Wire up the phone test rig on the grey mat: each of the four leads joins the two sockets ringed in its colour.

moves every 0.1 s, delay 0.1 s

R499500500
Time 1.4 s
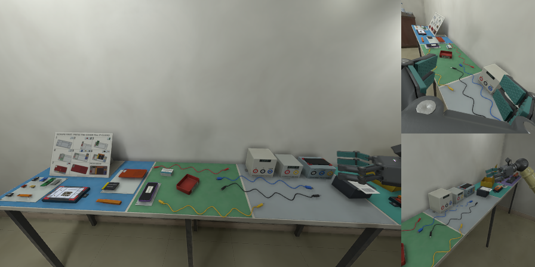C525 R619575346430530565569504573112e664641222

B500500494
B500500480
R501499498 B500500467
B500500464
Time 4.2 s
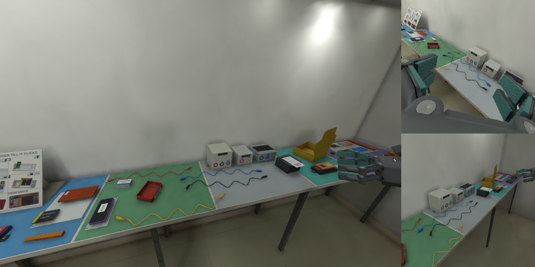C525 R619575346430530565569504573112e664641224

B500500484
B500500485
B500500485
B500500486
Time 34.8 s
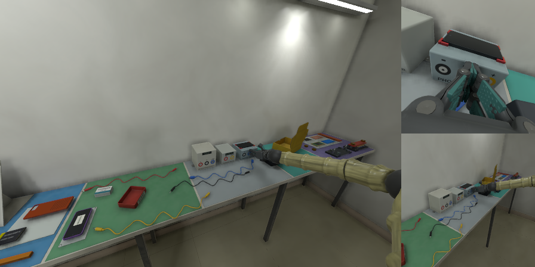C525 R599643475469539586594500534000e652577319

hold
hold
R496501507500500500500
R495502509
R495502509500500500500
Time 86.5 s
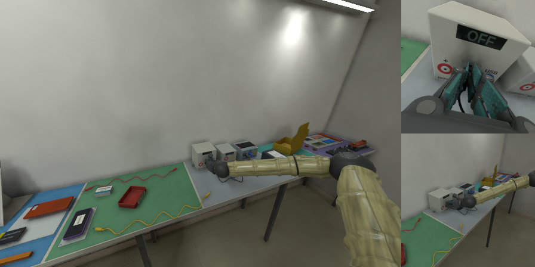C525 R511643441474544586596500529011e628578343

hold
R499500498499500499513
R499499497
R500495494499500500500
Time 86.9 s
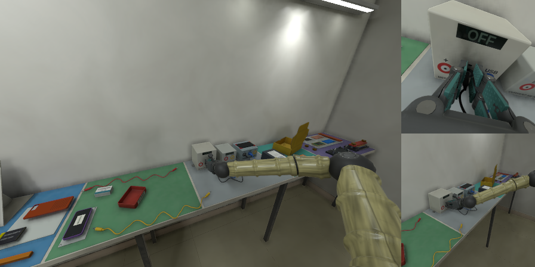C525 R511643441474544586596499529023e628578343

R502492490498500500500
R505486481495503499500
R506483472493506498504
R501485465491513499500
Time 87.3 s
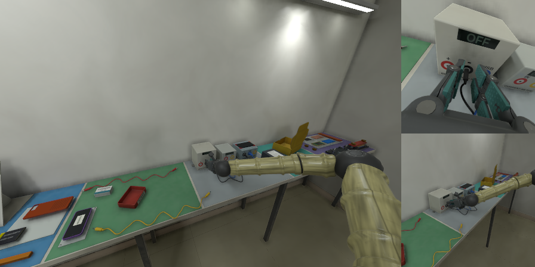C525 R512639435477549584596500526027e630575341

R496491462490520500500
R492496462490524499500
R492499462492525499503
R491502462495526499500
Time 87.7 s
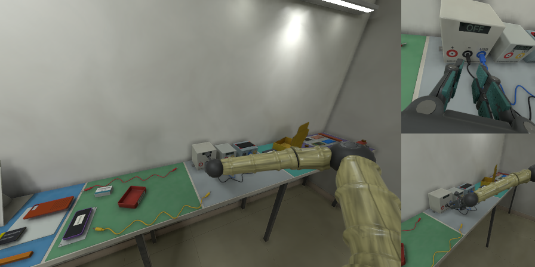C525 R511635419501560580600502498030e625568345

R491507462498527498500e455503528
R491512462501527496500
R491516463504526495500e443502528
R491517464507525495500e435492526
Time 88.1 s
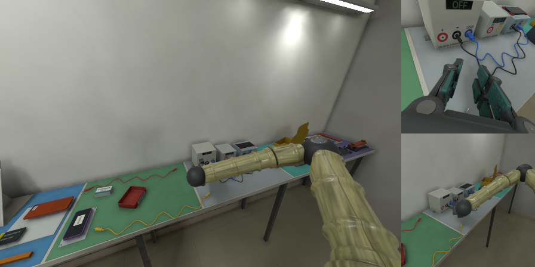C525 R508639403532561573592499461031e607569356

R491517466509524495500e432487522
R492515470509520495500e437488517
R494513476507517495500e440480511
R496509483505512496500e453477506
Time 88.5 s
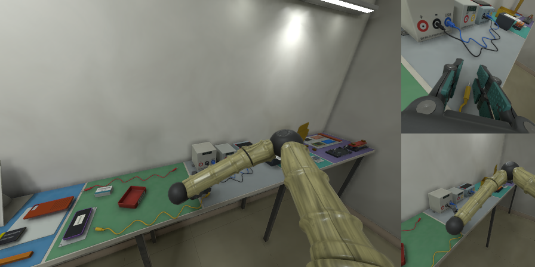C525 R505646390558549566575499434031e581565365

R497505489503508498500e469485502
R499502495e485493500
R500501499
hold
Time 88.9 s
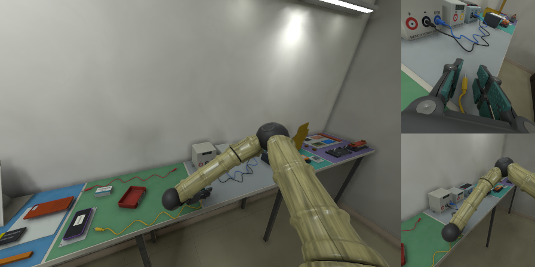C525 R504648386565545561568500427031e566558367

hold
R500501500e495496499
R501504499500500500493e492493499
R500506499e492494500
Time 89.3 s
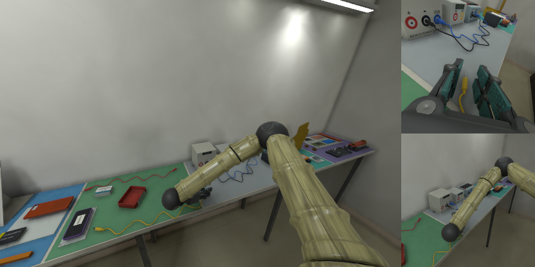C525 R504648386565545561568500427031e566557367

R500509499500500500496e490494500
R501510499e490495500
R501510499e488494499
R500507500e489493499
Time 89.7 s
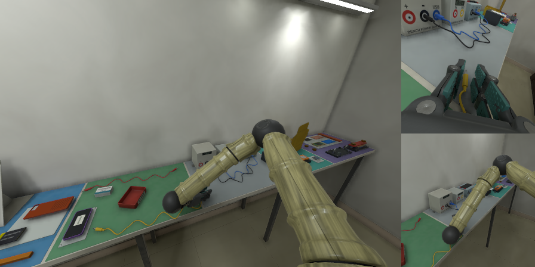C525 R504653386565545561568500427022e562555367

R499504500e491493499
R499502500e495495499
hold
hold
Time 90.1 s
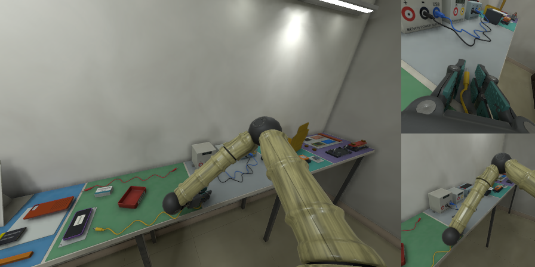C525 R504654386565544561568500427022e558552367

R500501500500500500477
hold
R500501500
hold
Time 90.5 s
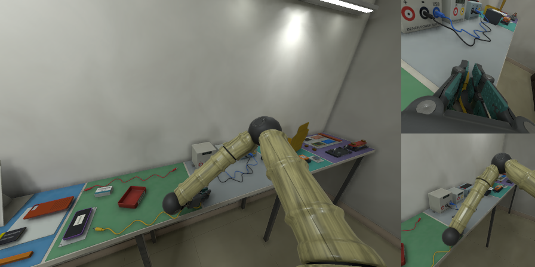C525 R504654386566544561568500427011e557551367

hold
hold
R500495500e499491498
R502488501499499500500e497480494
R509481506498497501500e501461487
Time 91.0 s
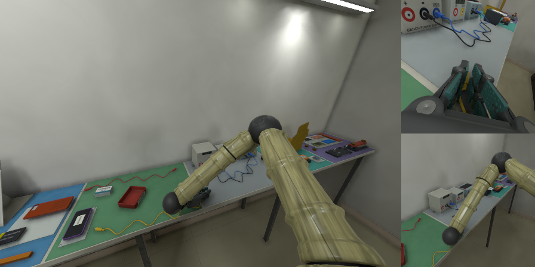C525 R504653386565544561568500427011e557550366

R519478512498495501500e510451482
R533480522496491502500e535456479
R544485529494487503500
R551488533494486504500
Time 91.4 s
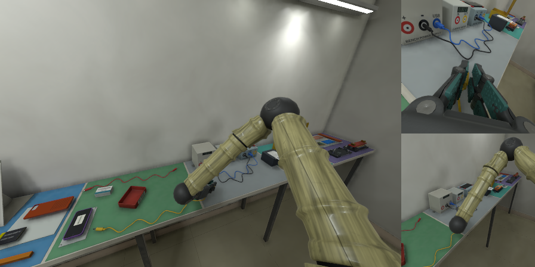C525 R515645393558549566576498435011e563533359

R552489534494485504500
R550491534494484503500
R551492533495484503500
R552494533496485503500
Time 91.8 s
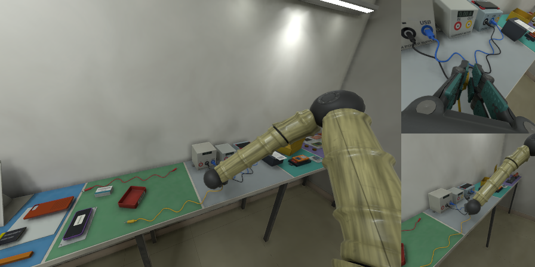C525 R537641407539558572589498454011e596526346

R553495534497485502500e566505460
R552496534498485501500e559509461
R551496534500484501500e555514462
R552498534501484501500
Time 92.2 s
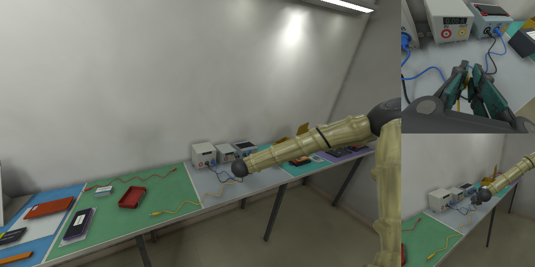C525 R559639422520562576597499475011e625528329

R553500534502485501500
R553502535504485501500
R552502535505485501500
R552503534506485500500
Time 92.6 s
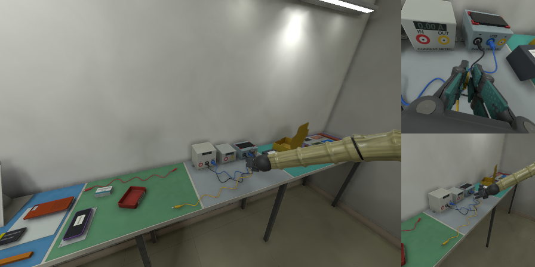C525 R582640436501559581600502498011e644537315

R552504534507485500500
R551505534508485500500
R550505533507485500500
R544504528506488500500
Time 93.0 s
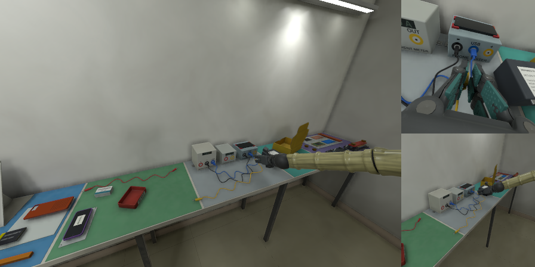C525 R603642451482551584598501521011e655551307

R536502523506490500500
R524501515504493500500
R515500509502496500500
R505498505502499500500
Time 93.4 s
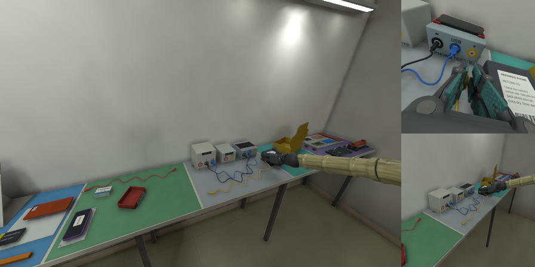C525 R616644459470546584594500534011e657563305

hold
hold
hold
hold
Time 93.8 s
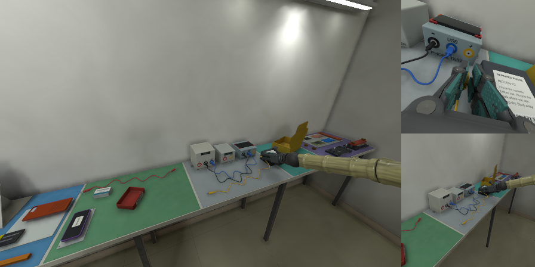C525 R615644459469544584594500534011e655565304

hold
hold
R497499499
R497499499
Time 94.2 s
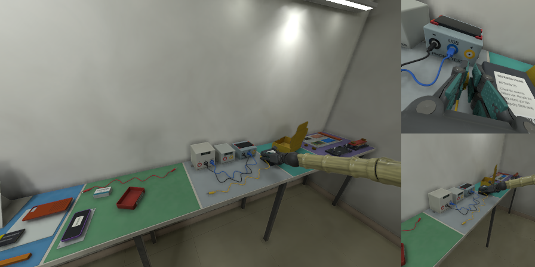C525 R615643459469544584594500534011e656564305

R499500499
hold
hold
R500501503
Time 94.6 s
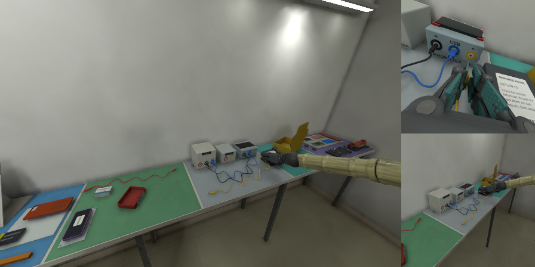C525 R616642459470544584594499534011e658565305

R498502508500501500500
R495502515500502500500
R491501519500503500500
R490499519
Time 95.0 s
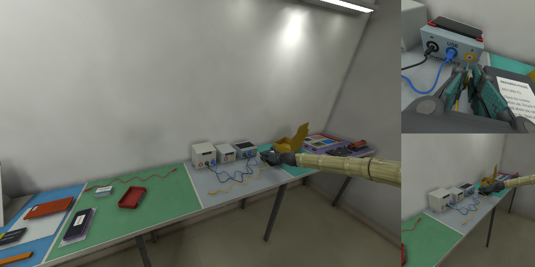C525 R616643464471544585595500533011e657566308

R490499517500502500500
R492498513
R493498509
R495497507
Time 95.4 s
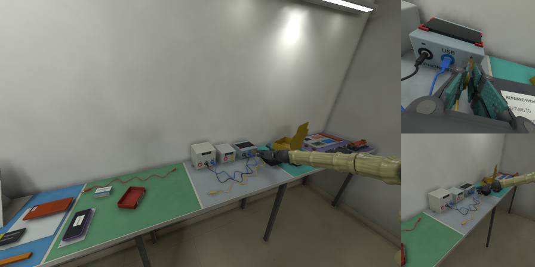C525 R612644471473545585595500530011e651566315

R497499505
R498500504
R499500504
R499499505
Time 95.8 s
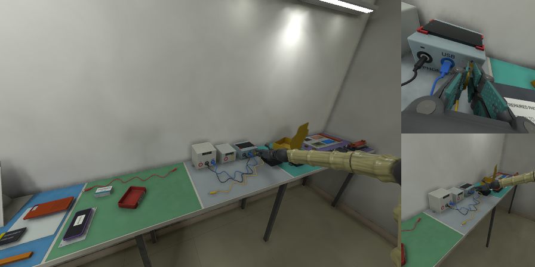C525 R612643473473545585595500530011e651565318

R499500506
hold
hold
R497498505
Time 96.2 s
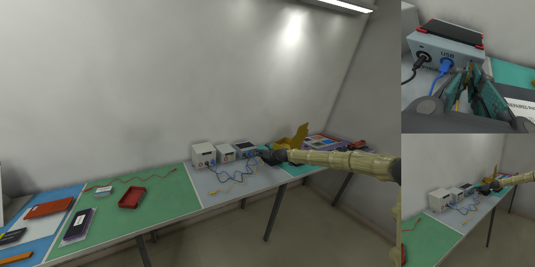C525 R612644474473546585595500531011e650565319

hold
hold
R498498504502500500500
R498498503
R499498501
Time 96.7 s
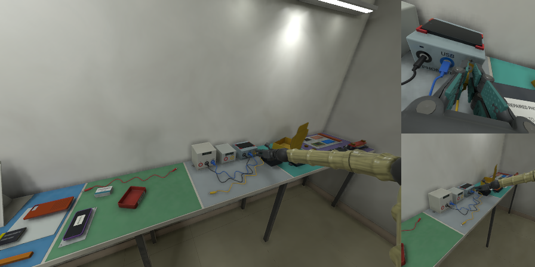C525 R612644474473546585595500531011e650565319

R499498499
R499499499501501500500
R499500500501502500500
R499500502
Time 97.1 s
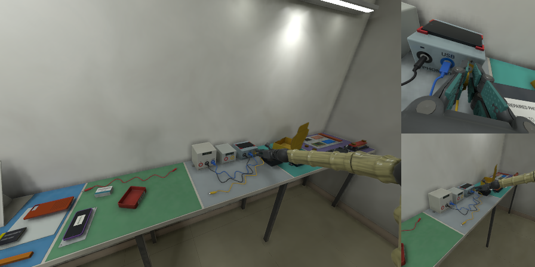C525 R612643473474545586596500530011e651567318

R499499504
R498499505
R498498505
R498498505
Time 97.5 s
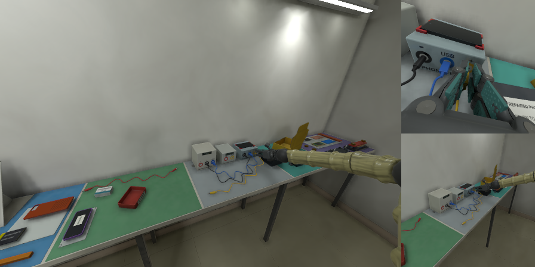C525 R612644473474545585596500529011e651566318

hold
hold
R500498501
R501498498501500500500
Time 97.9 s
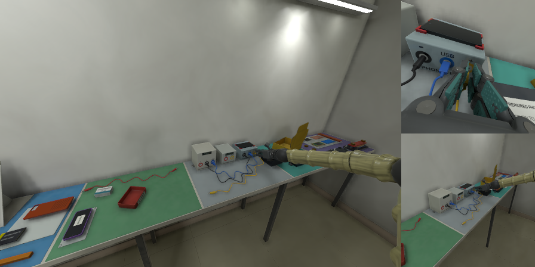C525 R612644474474545585596500529011e651566318

R501500496
R501500495
hold
hold
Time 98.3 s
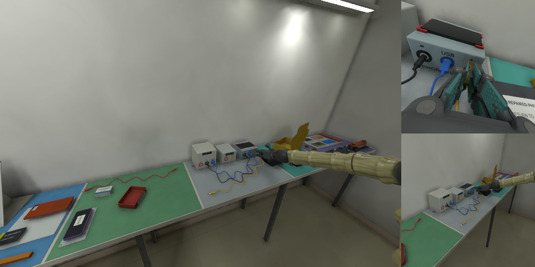C525 R613644472474545586596500529011e652566316

R499499501
R499499502
R498499502
R498499502
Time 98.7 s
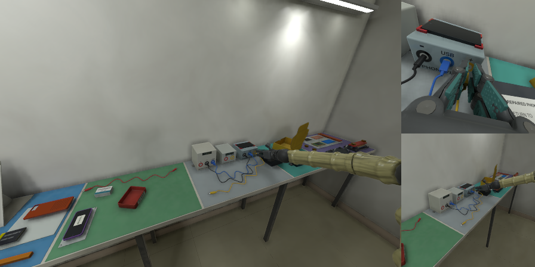C525 R613644472474545586596500529011e652566317

R498499503
R498499503
R498498503
R498498504
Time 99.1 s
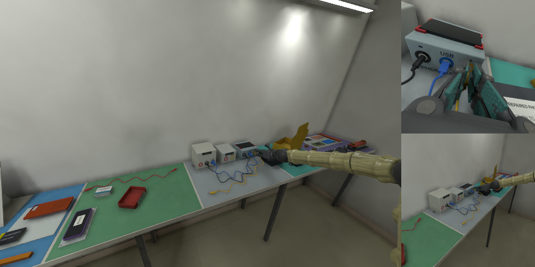C525 R612644473474545585596500530011e651566318

R498498504
hold
hold
R500498501
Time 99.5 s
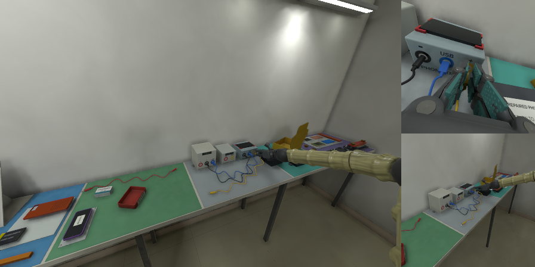C525 R612644474473546585595500530011e650565319

R502498498
R503498497
R502500496
hold
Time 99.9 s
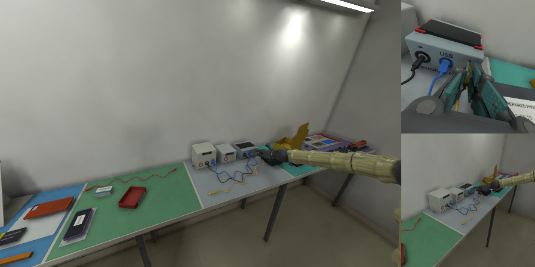C525 R613643473474545586596500529011e651566317

hold
hold
hold
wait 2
R501500499
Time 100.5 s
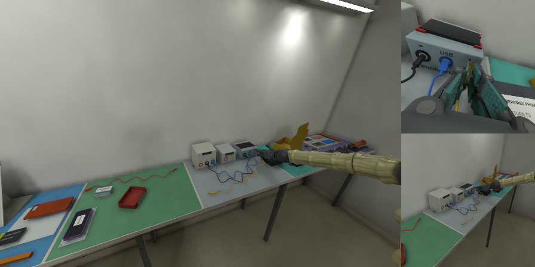C525 R613643472474545586596500529011e652566317

R502500499
hold
hold
hold
R498498501
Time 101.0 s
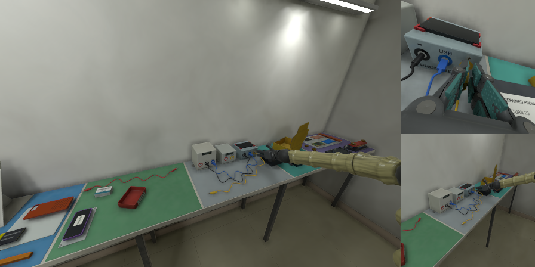C525 R614644472474545586596500529011e652566317

hold
R498499502
R498499502
R498499502
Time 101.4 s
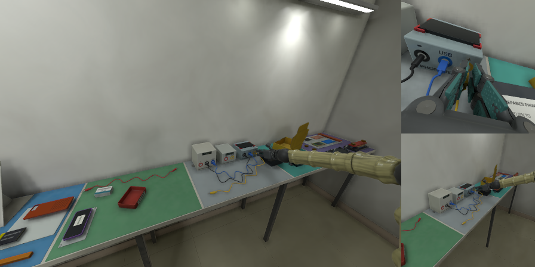C525 R613644473474545586596500529011e651566317

R498499503
R498498503
R498498503
R499499502
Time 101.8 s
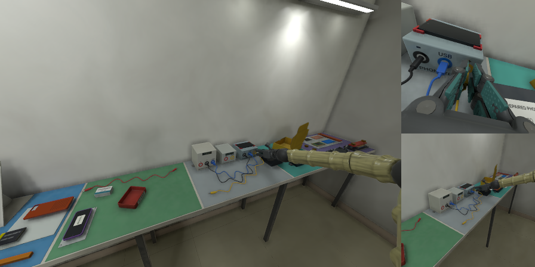C525 R613644474473545585595500530011e651566318

hold
hold
R498499504
R497499507
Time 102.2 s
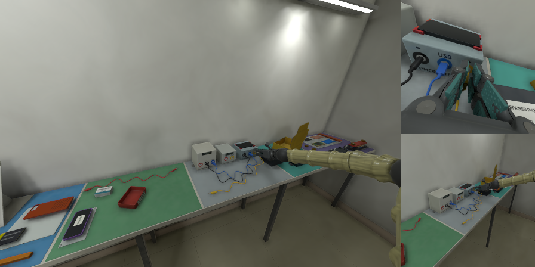C525 R613644475473545585595500530011e650566319

R496500509501500500500
R497501508502500500500
R497500509503500501500
R497500509
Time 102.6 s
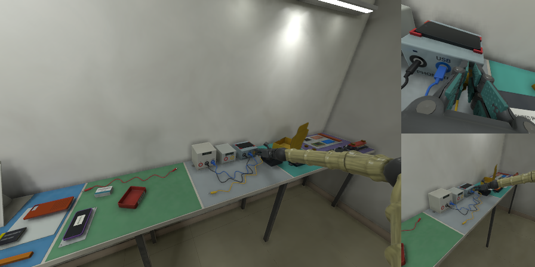C525 R612644478473544586595500530011e649568321

R497499509502501500500
R497499508
R499499503502501499500
R500498499500500499500
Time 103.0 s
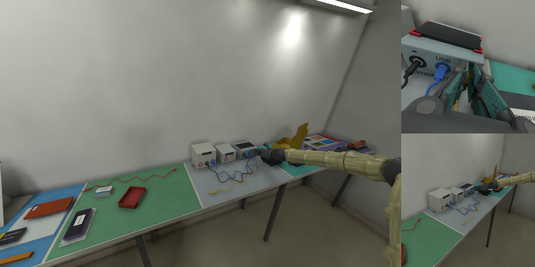C525 R611644478473544586595500530011e649568322

R500498498
R500499498
R500499499
hold
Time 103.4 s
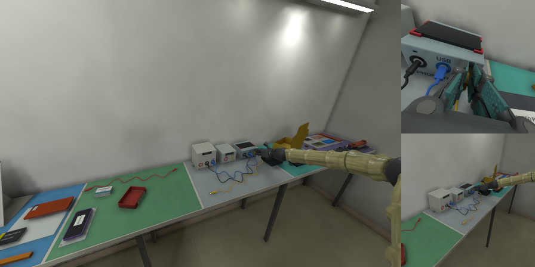C525 R611644477473544586595500530011e649567321

hold
hold
R500499499500501500510
R499498499500501500508
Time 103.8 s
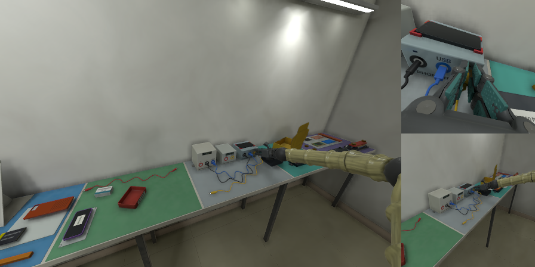C525 R612644477473544586595500530011e649567321

R499495497499500500500
R500491495498500499500
R500485491497500498500
R499481488496499498500
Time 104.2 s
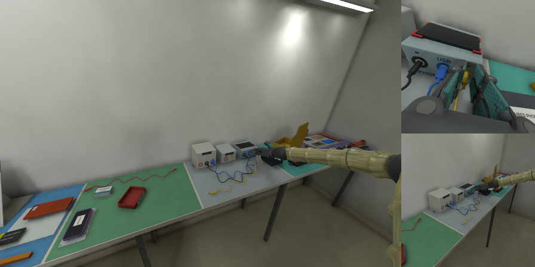C525 R612641476474546585596500530019e648564320

R490480480495495498500
R478483471494489497505
R465489464494484496500e493464490
R456495460494480495507e494472492
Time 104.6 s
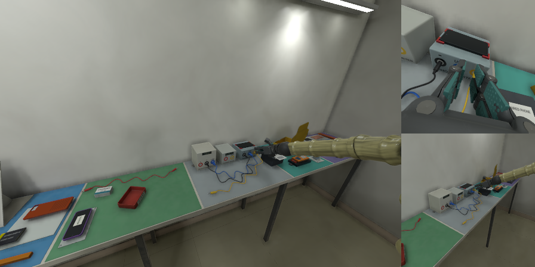C525 R606634466467553578592499540024e645547318

R452500459494478495500e494478494
R452502459494477496500
R451505459495477497500
R450505460496477498504
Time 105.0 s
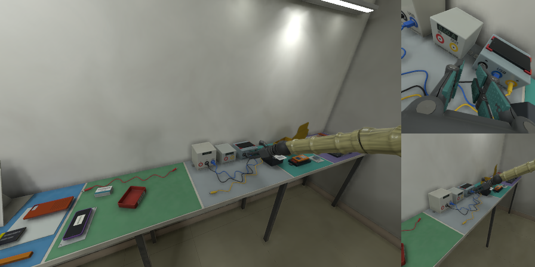C525 R586634449448561560575498567026e643537315

R450506459497477499500
R450507459497477501500
R450509459498477502500
R450509460499477503500e501514508
